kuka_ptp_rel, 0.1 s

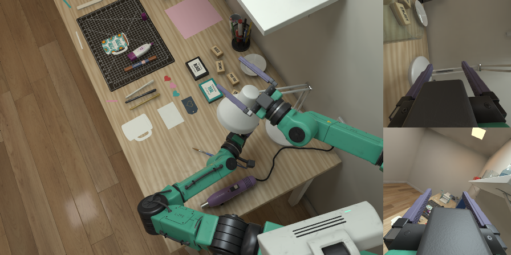R joints 106 4 -101 83 -34 -18 118, 463 303 540, 42 90 12, 81 -43 39, 80. L joints -3 65 -30 115 114 17 27, 539 231 152, 93 -35 -12, 8 -12 99, 75. Torso joints 782. Camera -66 151 1423, 36 21 -91, 31 -95 -10

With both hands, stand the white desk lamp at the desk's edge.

R: PTP_REL {A1 2.04, A2 -0.74, A3 -1.67, A4 2.75, A5 9.44, A6 -5.53, A7 1.44}
L: PTP_REL {A1 0.14, A2 -4.58, A3 -0.86, A4 -0.49, A5 -7.72, A6 4.43, A7 -0.53}
L: GRIP(77.5)
